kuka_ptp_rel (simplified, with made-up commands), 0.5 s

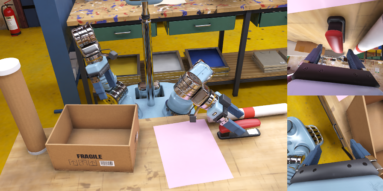R joints -54 5 -37 67 -5 99 120, 434 -190 970, 20 25 -95, 95 -30 13, 94. L joints -14 44 27 40 -93 108 81, 637 260 922, 24 76 -60, -95 30 -1, 80. Torso joints 253. Camera 1329 -76 1569, -81 2 -58, 7 100 -6

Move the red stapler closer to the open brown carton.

L: PTP_REL {A1 1.84, A2 -1.00, A3 -0.77, A4 6.84, A5 0.43, A6 -0.52, A7 5.90}
